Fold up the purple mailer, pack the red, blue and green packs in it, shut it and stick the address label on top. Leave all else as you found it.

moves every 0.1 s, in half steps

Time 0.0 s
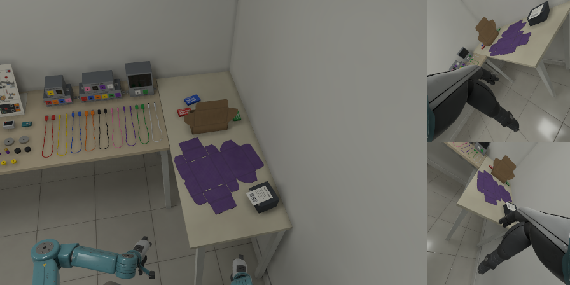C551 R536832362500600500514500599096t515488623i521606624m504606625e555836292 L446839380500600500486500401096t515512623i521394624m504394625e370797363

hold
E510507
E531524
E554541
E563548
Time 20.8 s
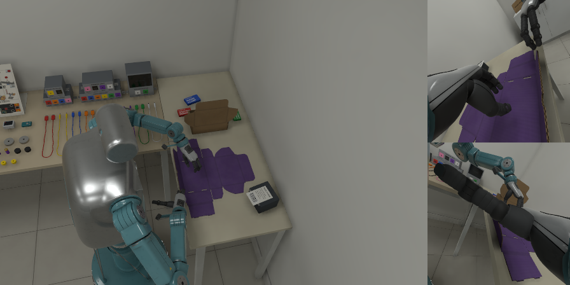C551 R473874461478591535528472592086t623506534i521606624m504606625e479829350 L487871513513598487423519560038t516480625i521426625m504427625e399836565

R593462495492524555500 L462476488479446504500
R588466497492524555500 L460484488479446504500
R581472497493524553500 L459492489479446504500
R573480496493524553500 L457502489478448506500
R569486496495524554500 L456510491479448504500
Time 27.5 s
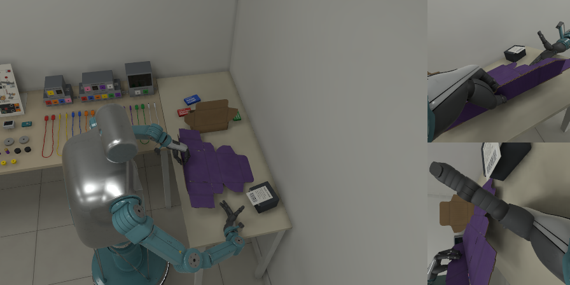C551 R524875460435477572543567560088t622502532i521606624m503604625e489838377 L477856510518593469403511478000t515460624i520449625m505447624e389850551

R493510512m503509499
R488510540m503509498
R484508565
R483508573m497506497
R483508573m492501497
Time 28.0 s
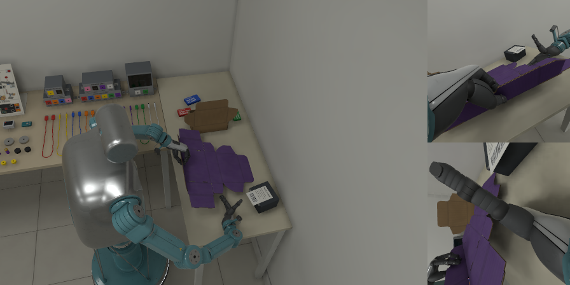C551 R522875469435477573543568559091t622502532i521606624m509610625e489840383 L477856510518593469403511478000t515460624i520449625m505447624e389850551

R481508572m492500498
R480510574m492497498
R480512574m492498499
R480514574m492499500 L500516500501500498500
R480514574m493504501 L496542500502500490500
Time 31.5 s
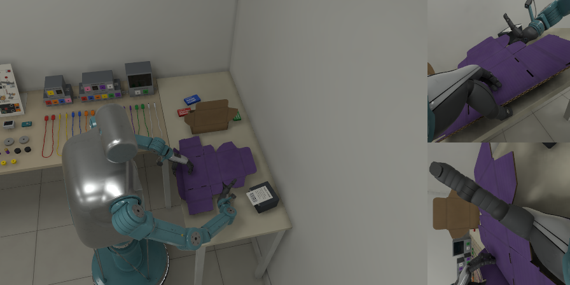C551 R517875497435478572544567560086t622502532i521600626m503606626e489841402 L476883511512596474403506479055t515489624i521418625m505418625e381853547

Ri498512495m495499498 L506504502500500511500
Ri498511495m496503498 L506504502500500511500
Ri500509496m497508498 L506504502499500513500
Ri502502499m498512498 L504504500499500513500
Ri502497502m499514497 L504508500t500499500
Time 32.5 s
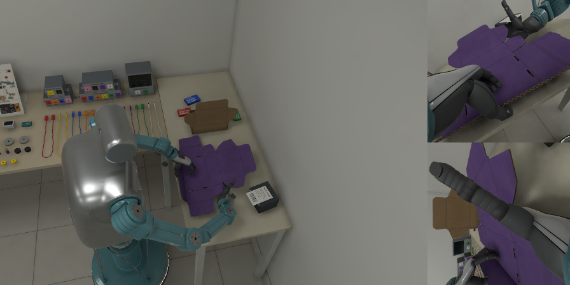C551 R516875497435478572543568560091t622502532i522605625m506611625e489841402 L478886511503597474402497478053t515489624i521419625m504422623e387853546

R491504496499490482500i500494502m492498498 L498540495
R482498492501484466500i499496501m492498498 L495536496
R473492491506482455500i499499500m494498499 L493534495498500510500i500496501m500491505
R469488491510482450500m499498501e505498463 Li501495500m500489505
R466488493513484447500m504500502e499502461 Li501494500m500487505
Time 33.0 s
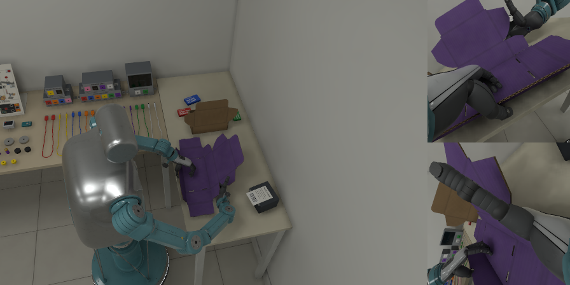C551 R512876495425495566553554565089t622502532i520606624m498606623e490841396 L479887511505597475403499478050t515488624i521422625m504425622e386854545

R466494493515488448500i501498501m506501501e489508463 Li501494500m500486506
R464500492518490447500i503499501m508500502e480514466 Li500496500m499485506
R465504490520492446500i505500500m508499502e475520470 Lm499483506
R467510491522490446500i506497501m508496502e471524477 Li499500500m499482507
R468516493523490449500i505497501m505492502e468526484 L494526498i500502500m499480507
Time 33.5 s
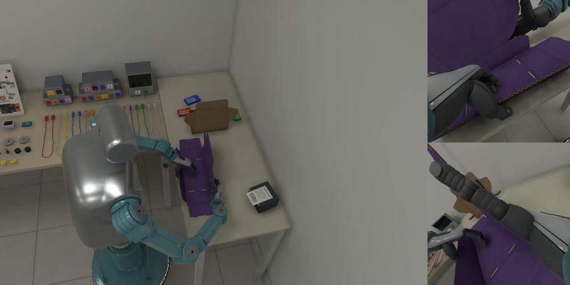C551 R504878492425525561565513575091t622502532i523607624m508609626e485845388 L479888511504597475403498478053t515488624i521415625m504424622e386854545

R470518494521490448500i503499501m500491501 Li500503500
R470520494520492448500i499503499m494493500 Lm499478506
R472522495514496445500i495505498m492496499 Lm500477505
R470528494508498445500i492503498m492496499
R470532494506502444500i496499500m493494499 Lm500476505
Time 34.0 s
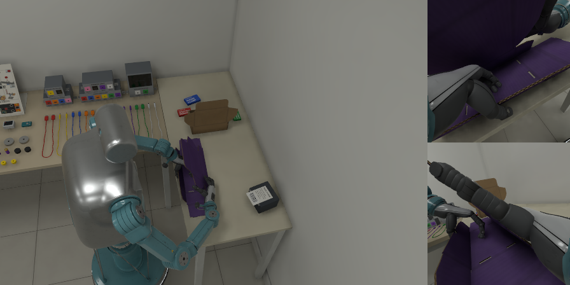C551 R498883491439548563558473576092t622502532i521609623m503609624e476851384 L479887511504597475403499477052t515488624i521418625m504424624e386854545

R473532493504504448500i500498501m494491500 Lm499475504
R483524495501502466500i503496502m498488502
R493514497498498488500i505494503m503488503 Lm499474504
R502500501496496516500i506492503m507489503 Lm499474504
R510488502494494536500i506491503m508489503 Lm499473504
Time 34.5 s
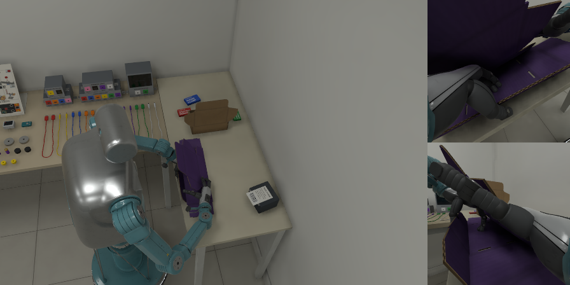C551 R496886490452557566554460574092t622502532i523608623m502610624e471853382 L478887511505597475403499477052t515488624i521418625m504423623e386854545

R518480503492494546500m508489503
R522478505491494548500i499494502m506489503e542476518 Lm499472503
R523478507489498552500i495494502m502491502e540476519
R525480508489500552500i495500500m497495501e535478519 Lm499471503
R527482509486502550500i497505498m492501500 Lm499471503
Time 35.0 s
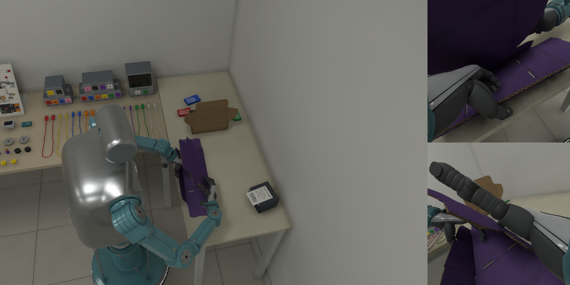C551 R500880491429535561563492577083t622502532i522599626m509600627e481848387 L478887511504597475403499477053t515488624i521418625m504422623e386854545

R528484510481504551500m492507498 Lm499471503
R530486510479506550500m492510496 Lm499471503
R530488510479506550500m493509496 Lm499470502
R530492510479506550500i500507498m498505498
R530496510483506547500m503499501
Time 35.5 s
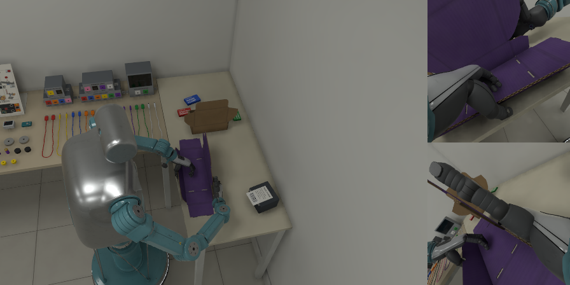C551 R507875494422511561561533572090t622502532i521602625m498611623e488842392 L478887511504597475403499477053t515488624i521418625m504422623e386854545

R523498507490504530500i501506498m506496502
Rm505495502 Lm499470503
Ri500501500
Ri500499500
hold
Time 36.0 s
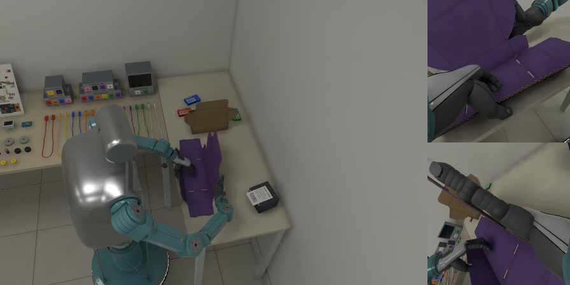C551 R509874494422504562557544569090t622502532i521607624m504607625e490841394 L478887511504597475403499477053t515488624i521418625m504421623e386854545

Ri500499500
Ri500498501
R504504502i500497501
R506504502i500499501
R506504502i500501500
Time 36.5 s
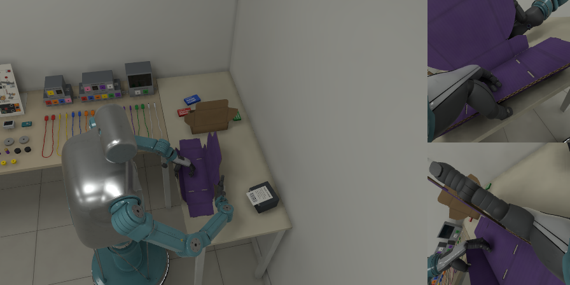C551 R509874494422504562557544569088t622502532i521604625m504607625e490841395 L478887511504597475403499477053t515488624i521418625m504421623e386854545

hold
Lm500469502
hold
L501526498
L501522498
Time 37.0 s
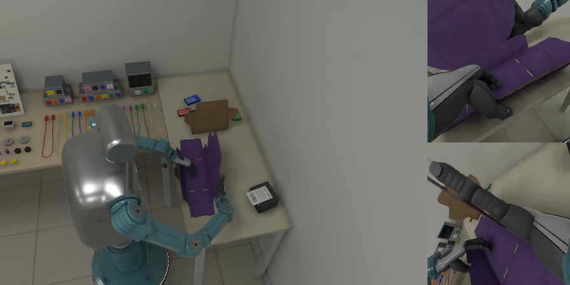C551 R510874494422504562557544569089t622502532i521605625m504607625e490841395 L478887511505597475403499477057t515488624i521418625m505413624e386854545

L501518498m499476502
Rm499498501 L501514498m498480502
R503502493499498502500m499497501 L502514490m498484502
R505502476m499496501 L505516476497500507500m498488502
R508502464500496500500m499495501 L507516462497498507500m499491502
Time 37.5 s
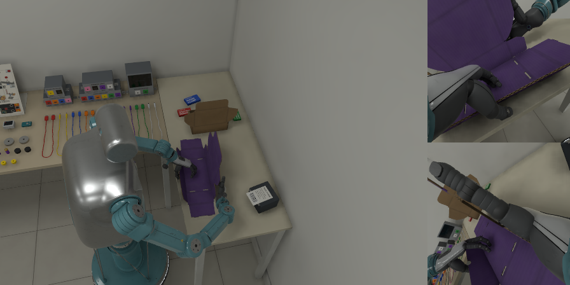C551 R510874491421504561557544570089t622502532i521605625m504607625e490841393 L479887508504597475403498476062t515488624i521418625m502404626e387855544

R511502459m499494501 L507518453m500496502
R511502459500496500500m500494501e506492476 L505518450497500507500m502501502
R510502461m500495500e506490476 L505518452497500507500m502505502
R512500462499496502500m501497499 L504518450497500507500m502510502
R510500461m502500499 L504518450497500507500m502500500
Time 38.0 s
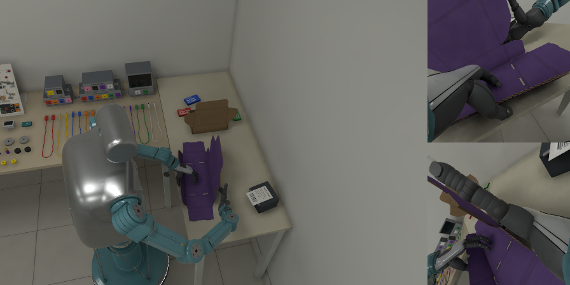C551 R513874481419504559554544571087t622502532i521605625m504603625e490839387 L482886497505597476403499474063t515488624i521418625m503402626e392859535

R511502459500498500500m502504499 L503518451494498508500m501507499
R510502461500496500500m501507499 L503518451t500501500m501510499
R512500462m500508500 L503518451497500507500m500512500
R512500462500496500500m499502500 L504516450497498507500m500513501
R510502461m499498501 L503516451t500494500i500504500m500502501
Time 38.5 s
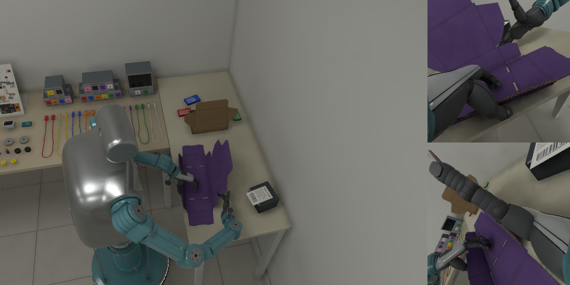C551 R515874471418504557552544573091t622502532i521605624m505610625e490838382 L484887486505597475404497471059t515489624i521418625m504411624e396861526

R511502459500498500500m499496501 L502516453t500493500i500505500e522502479
R509500469 L502518464498500506500t500492500i500506500m501498502e521498496
R504500484 L501522477t501493500i500505500m501501502e517496507
Ri499502499m500499500 L498524488i500504500m500502502e508498508
R499502502502498501500 L495528496t500495500i500504500m500503502e500500504
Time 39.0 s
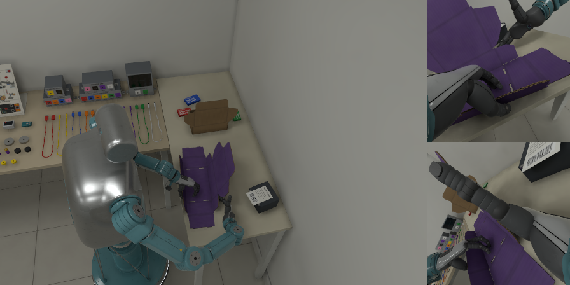C551 R516874465418504556552544573089t622502532i521605624m504607625e490837379 L485887480506597475404498471046t515480624i521426625m504412623e400861525

R502502501 L493530495t500495500i500504500m500504502e497500501
Ri500503499 Lt500497500i500502500
Ri501505498 Lt500499500
Ri502506498
Ri501501500 Lt500501500
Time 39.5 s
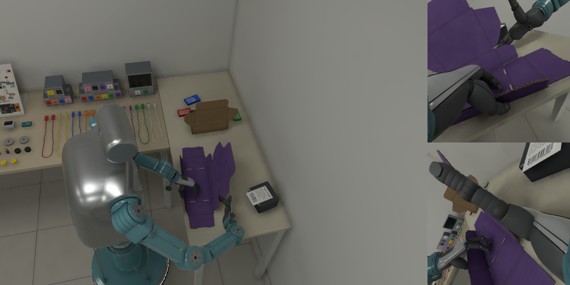C551 R516874465417504556552544574090t622502532i521608623m504606625e490837380 L485888480507597475404499471042t515478624i521429625m504413623e400861525

Ri500499501 Li500499500
Ri499497501 Lt500501500
R500500500
Ri500498501 Lt500501500
Ri500494502
R500500500
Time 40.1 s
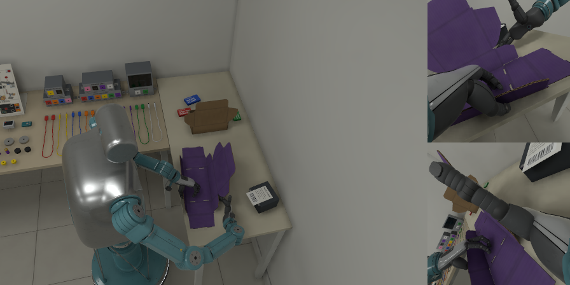C551 R516874465417504556552544574089t622502532i521606624m504607625e490837380 L485888480507597475404500471044t515479624i521428625m504413623e400861525

Ri500493502
R501500498i500494502
Ri500494502
Li500499500
Ri499500500
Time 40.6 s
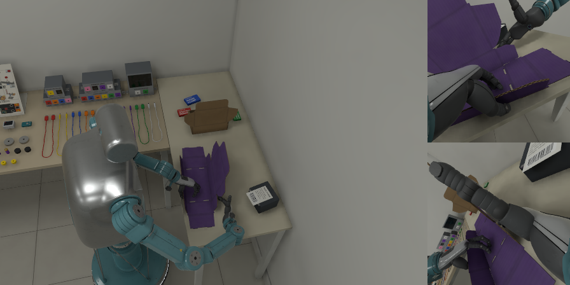C551 R516874465417504556552544574086t622502532i521600626m504606625e490837379 L485888480507597475404500471044t515480624i521428625m504413623e400861525

Ri500506498
Ri500512496 L492526494
Ri500512495 L492520494
Ri500506498 L492510494
Ri500499500 L491502496
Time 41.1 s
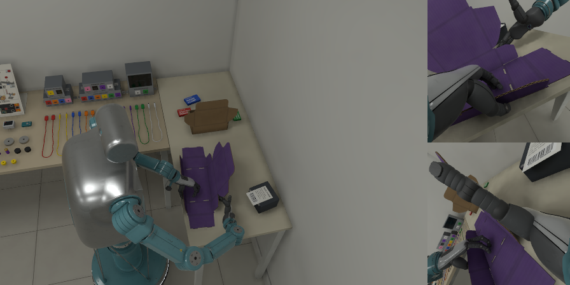C551 R516874465417504556552544574091t622502532i521609623m504607625e490837379 L485887480506597475404498471045t515480624i521427625m504412624e400861525

Ri500497501 L494496500t500508500i500492500
L496496516498504506500
Ri500498501 L499496534498510504500
L498496551499514502500t500503500i500497500m500503500
L498498558499514502500m500503500
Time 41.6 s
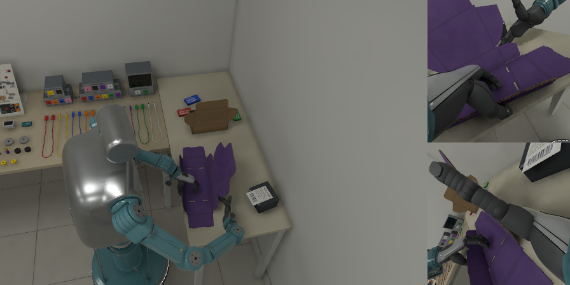C551 R516874465417504556552544574090t622502532i521606624m504606625e490837379 L484886486501597474403495477055t515487624i521419625m504416625e400860531

L498500558499514502500t500501500
L497502553500514500500
L500510537500510500500
L500520520
Ri501500500 L501526507
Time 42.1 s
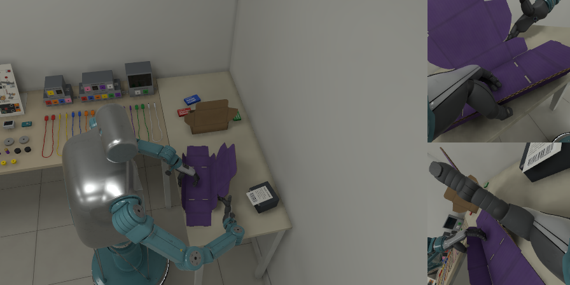C551 R516874465417504556552544574089t622502532i521606624m504606625e490837379 L483887497499596474401495487054t515489624i521418625m505420624e397856541

L500532504
Ri501500500 L497532503m498497502
Lt500499500m498495503
Ri501499500
Lm497493504
